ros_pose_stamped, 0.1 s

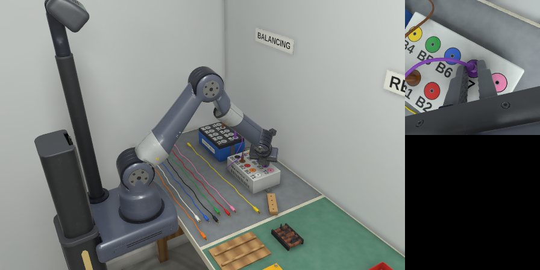R 624 13 93, 41 39 -82, 68 -73 -1, 16. Base. Camera -210 -995 966, 41 77 -49, 87 -49 -4
pose: {position: {x: 0.6244, y: 0.0127, z: 0.0927}, orientation: {x: -0.888, y: -0.349, z: -0.276, w: 0.113}}
gripper: {position: 0.0163}
base: {forward: 0.0000, left: 0.0000, turn_left: 0.000}

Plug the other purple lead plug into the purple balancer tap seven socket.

pose: {position: {x: 0.6243, y: 0.0127, z: 0.0929}, orientation: {x: -0.888, y: -0.349, z: -0.276, w: 0.114}}
gripper: {position: 0.0253}
